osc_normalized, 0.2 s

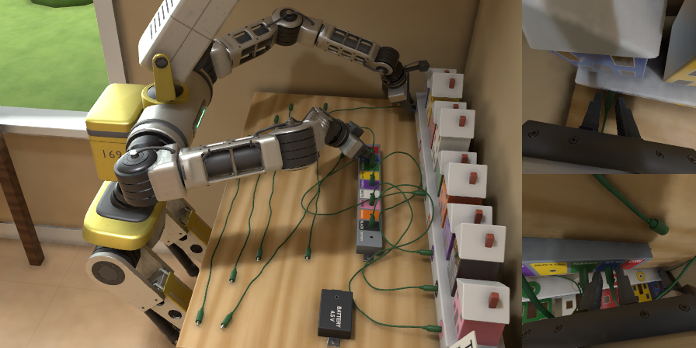R 501 207 47, 66 38 -64, -50 87 0, 22. L 619 483 36, 43 34 -84, 0 -93 -37, 22. Base. Camera 417 -1077 951, -12 78 -61, 99 14 -2

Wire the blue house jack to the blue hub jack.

[0.000, 0.000, 0.000, 0.000, 0.000, 0.000, 0.60, 0.000, 0.000, 0.000, 0.000, -0.004, -0.002, 0.60, 0.000, 0.000, 0.000]
